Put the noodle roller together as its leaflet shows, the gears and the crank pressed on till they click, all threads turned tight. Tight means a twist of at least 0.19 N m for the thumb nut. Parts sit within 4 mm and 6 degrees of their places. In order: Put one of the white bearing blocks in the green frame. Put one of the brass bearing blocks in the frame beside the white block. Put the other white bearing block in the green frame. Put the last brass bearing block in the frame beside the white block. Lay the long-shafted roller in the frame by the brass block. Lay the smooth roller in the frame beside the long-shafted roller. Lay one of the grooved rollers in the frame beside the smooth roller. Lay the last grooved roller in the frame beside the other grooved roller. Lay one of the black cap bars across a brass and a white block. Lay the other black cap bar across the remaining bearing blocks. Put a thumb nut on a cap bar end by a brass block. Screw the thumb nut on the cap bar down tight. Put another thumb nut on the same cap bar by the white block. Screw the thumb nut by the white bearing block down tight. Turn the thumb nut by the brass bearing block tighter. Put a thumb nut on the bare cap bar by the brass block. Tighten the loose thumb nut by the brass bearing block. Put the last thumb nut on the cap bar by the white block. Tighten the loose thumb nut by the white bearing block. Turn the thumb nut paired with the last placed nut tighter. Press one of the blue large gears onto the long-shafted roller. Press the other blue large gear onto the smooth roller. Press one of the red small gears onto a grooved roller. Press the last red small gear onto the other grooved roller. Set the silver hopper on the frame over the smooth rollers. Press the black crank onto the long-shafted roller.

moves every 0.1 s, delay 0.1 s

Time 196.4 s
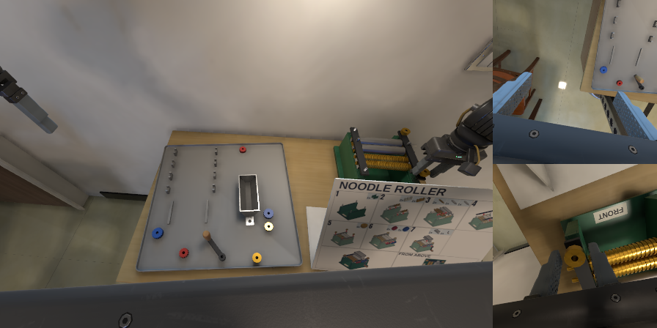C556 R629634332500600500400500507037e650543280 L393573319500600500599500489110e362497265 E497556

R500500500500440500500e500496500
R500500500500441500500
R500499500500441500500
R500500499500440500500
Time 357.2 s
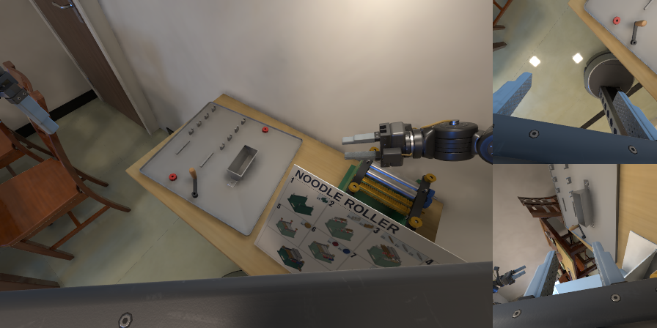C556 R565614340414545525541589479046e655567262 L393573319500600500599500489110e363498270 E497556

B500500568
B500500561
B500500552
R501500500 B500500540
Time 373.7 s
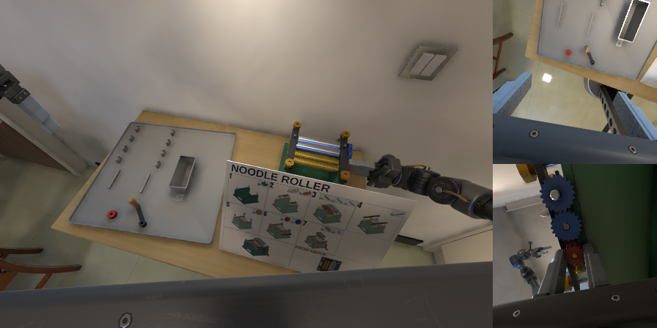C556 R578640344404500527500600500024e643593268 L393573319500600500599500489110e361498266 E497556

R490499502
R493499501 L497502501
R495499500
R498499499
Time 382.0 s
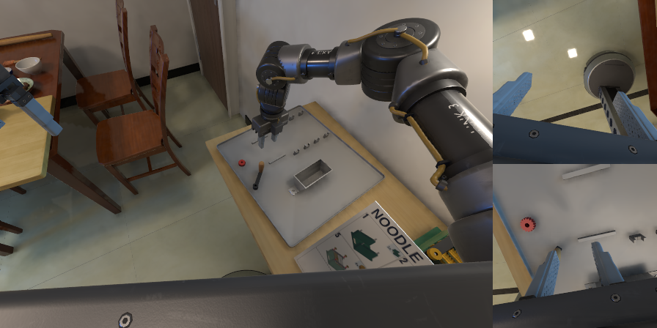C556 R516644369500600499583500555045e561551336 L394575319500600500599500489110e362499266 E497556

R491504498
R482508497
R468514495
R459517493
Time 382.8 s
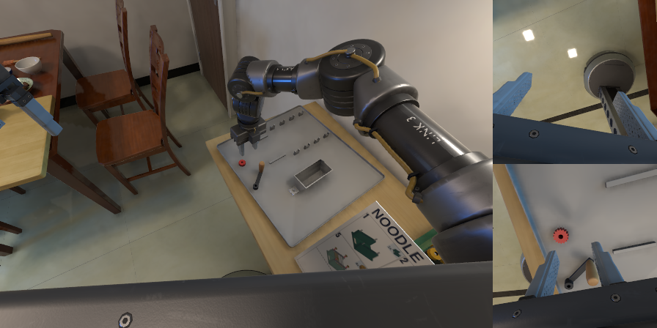C556 R499652366500600499583500555045e544558334 L394575319500600500599500489110e362499267 E497556

R489519498
R494520499
R498514499
hold
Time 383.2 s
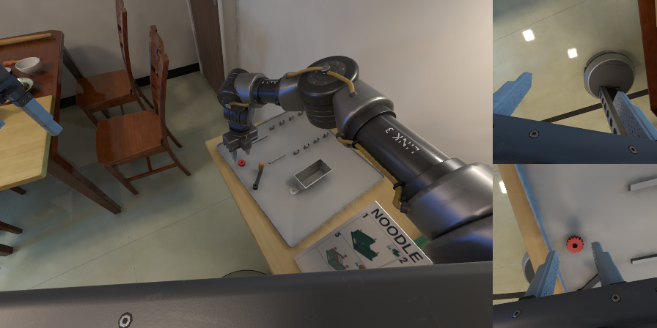C556 R493660365500600499584501555045e536564332 L394575319500600500599500489110e362499267 E497556

hold
hold
hold
R501504499
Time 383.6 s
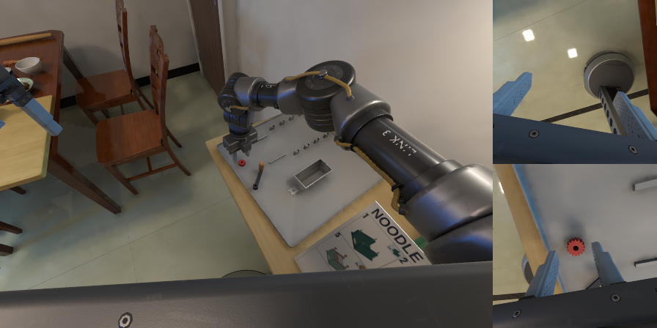C556 R493661365500600499583500555045e536565331 L394575319500600500599500489110e362499267 E497556

R501509498
R502514497
R502516497
R502515498
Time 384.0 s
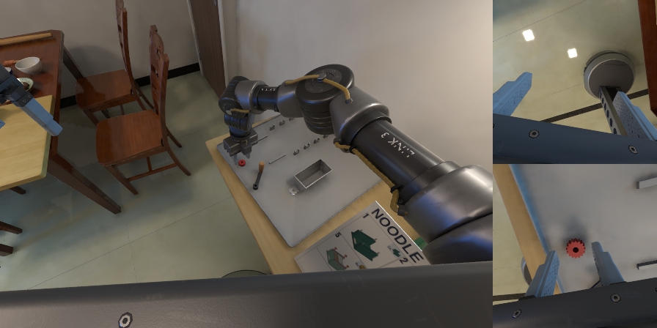C556 R493664364500600499583500555045e537567331 L394575319500600500599500489110e362499267 E497556

R500511499
R500506500
hold
hold
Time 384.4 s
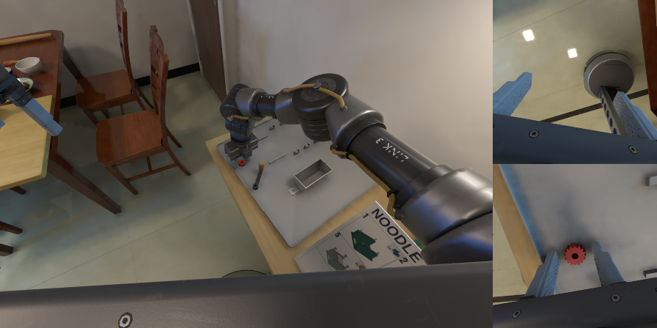C556 R493669364500600499583501555045e536571330 L394575319500600500599500489110e362499266 E497556

R500500500500500500460
R500500500500500500460
R500500500500500500460
R501499500500500500462
hold
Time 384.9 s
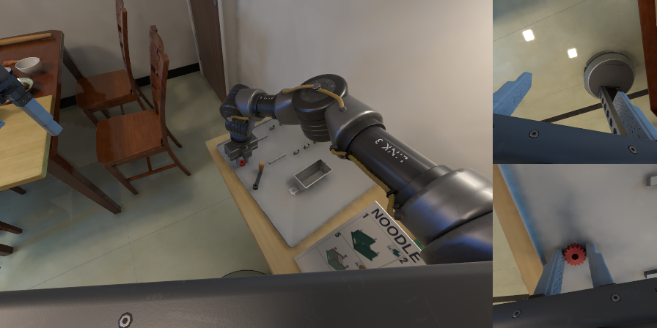C556 R493669364500600499583500555024e535571330 L394575319500600500599500489110e362499267 E497556

hold
hold
hold
R500492500e503490502
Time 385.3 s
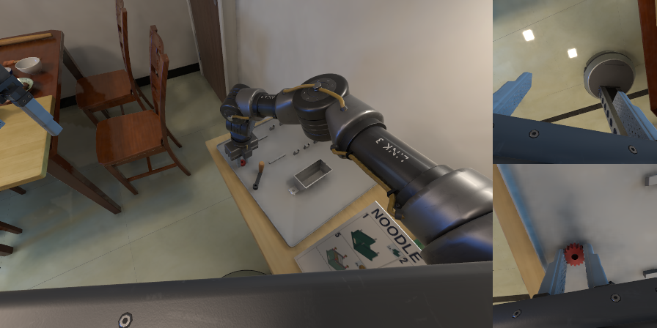C556 R494669364500600499583500555023e536571330 L394575319500600500599500489110e362499267 E497556

R500483500
R505474501
R510472502500500500500
R514477503
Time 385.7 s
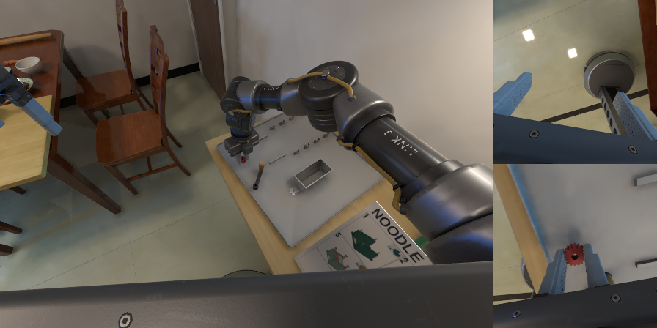C556 R495662364500600500583500555023e538566332 L394575319500600500599500489110e362499267 E497556

R515484503
R522485504
R528480507
R534476508
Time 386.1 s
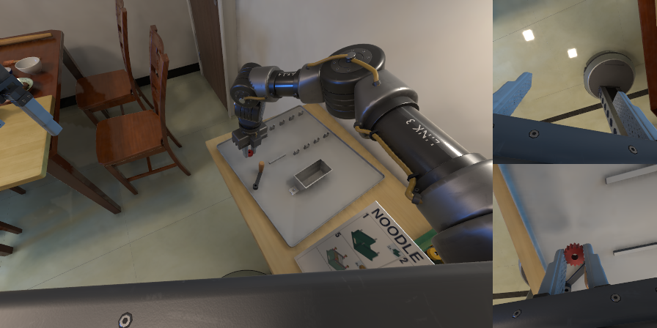C556 R502654366500600500583500555023e546560335 L394575319500600500599500489110e362499266 E497556

R536475508
R530480506e527482502
R520486504
R510493502
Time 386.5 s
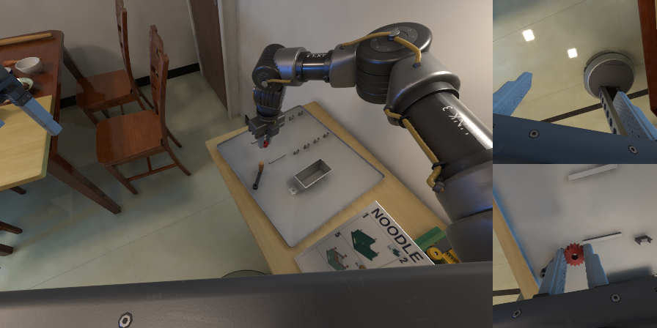C556 R515645369500600500583500555023e559552336 L394574319500600500599500489110e361498266 E497556

hold
hold
hold
hold
hold
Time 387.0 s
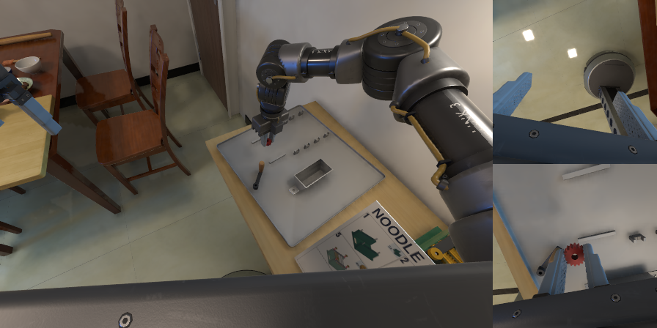C556 R516644369500600500583500555023e562550336 L394574319500600500599500489110e362498266 E497556

hold
B500500495
B500500485
B500500472
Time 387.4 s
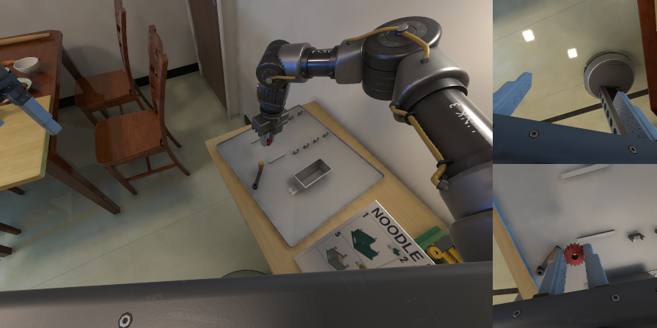C556 R517644369500600500583500555023e561550337 L394574319500600500599500489110e362498266 E497556

R503500500 L503499501 B500500461
B500500451
B500500442
R501500500 L501500501 B500500435
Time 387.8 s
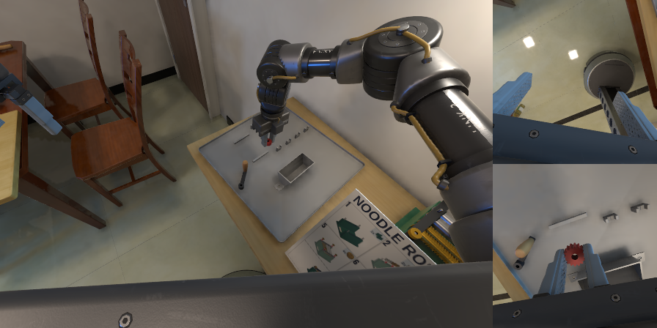C556 R517644369500600500583500555023e560550338 L394574319500600500599500489110e361498263 E497556

B500500430
L501500500 B500500425
B500500420
B500500420
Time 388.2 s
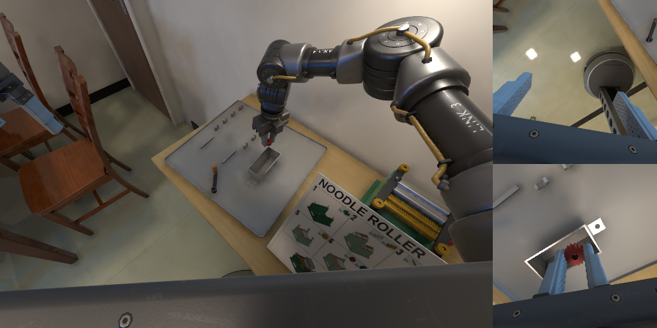C556 R517644369500600500583500555023e559550338 L394575319500600500599500489110e361498263 E497556

B501500419
R501499499 B501500421
B500500426
B500500430
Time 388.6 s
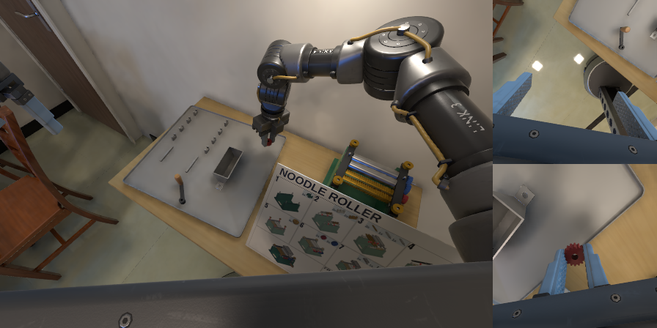C556 R517644369500600499583500555023e559550338 L394574319500600500599500489110e361498263 E497556

B500500437
R499500499 B500500444
R499500500 B500500454
L499500499 B500500465
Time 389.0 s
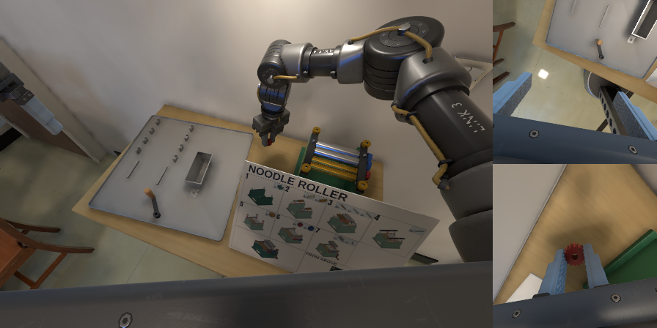C556 R517644369500600500583500555023e560550337 L394574319500600500599500489110e361498264 E497556

B500500476
R498499499 L498500498 B500500487
R497499499 L498500498
R498500500
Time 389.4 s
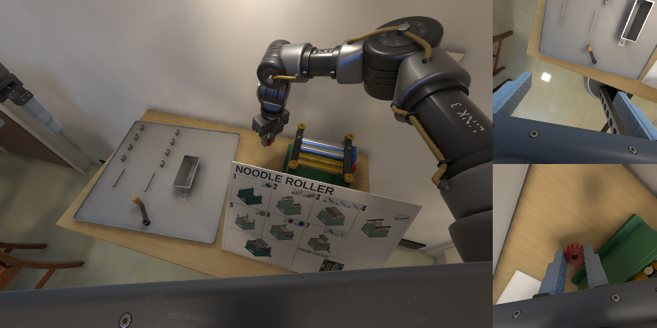C556 R516644369500600500583500555023e562550337 L394574319500600500599500489110e362498266 E497556

hold
hold
hold
R501490500
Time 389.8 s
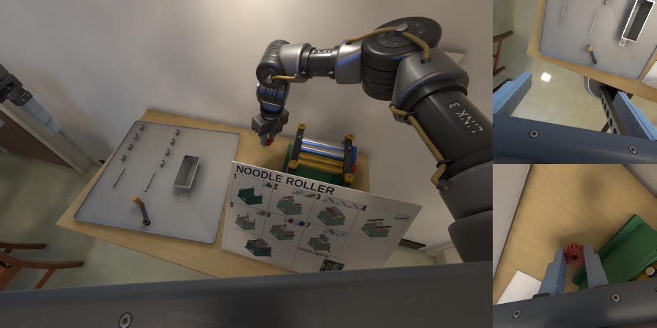C556 R516644369500600500583500555023e562550336 L394575319500600500599500489110e362498266 E497556

R503479499501501502500
R508466496502503505500
R517461492502506510500
R530466487503510518500
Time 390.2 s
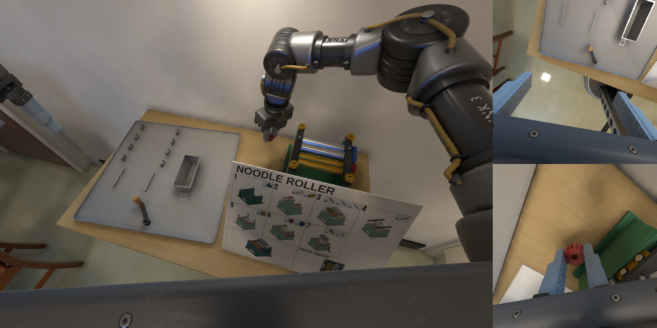C556 R519634368496600502585503553023e568546336 L394575319500600500599500489110e362498266 E497556

R542477481504514526500e609506471
R551487477504517532500e625522452
R554493474502517535500e619533434
R555495473500516537500e606537418
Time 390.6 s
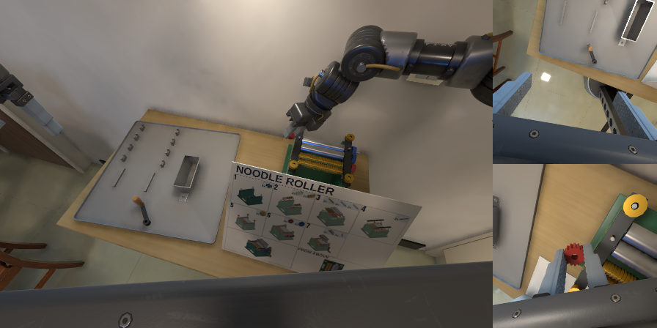C556 R535626361462592511588532536023e607547326 L394575319500600500599500489110e362499266 E497556

R556495473499516538500e590534408
R556492474498515538500
R558494473496513538500
R560493474495511539500
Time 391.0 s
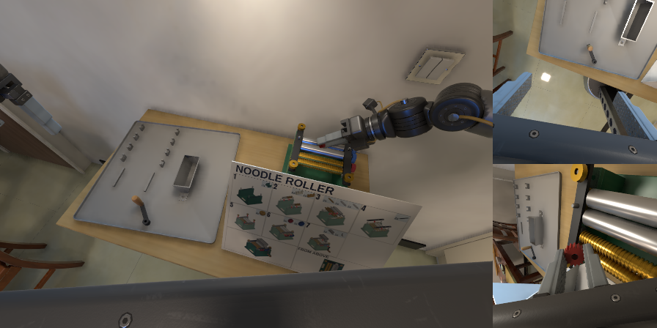C556 R557623351425563521566573518023e643559293 L394574319500600500599500489110e362498267 E497556

R560493475494509539500
R557496476494507537500
R553502477494505534500
R542518481496502526500
